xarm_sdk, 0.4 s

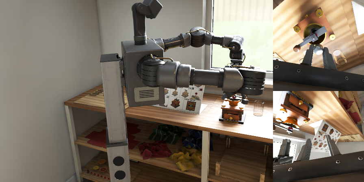R 531 11 228, -9 77 -63, -92 -31 -25, 40. L 669 191 220, 0 0 -100, -19 98 0, 25. Base. Camera -94 -1281 755, 8 94 -33, 99 -11 -6
right.set_servo_cartesian([530.8, 11.2, 228.0, -158.3, 47.0, -55.1])
right.set_gripper_position(310)
left.set_servo_cartesian([668.6, 190.9, 219.7, -180.0, -0.1, -169.1])
left.set_gripper_position(194)
base.move(0.0, 0.0, 0.0)

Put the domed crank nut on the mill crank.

right.set_servo_cartesian([615.1, 50.7, 195.2, -155.1, 68.6, -72.0])
left.set_servo_cartesian([667.0, 173.8, 221.9, -179.7, 0.0, -169.0])
left.set_gripper_position(4)
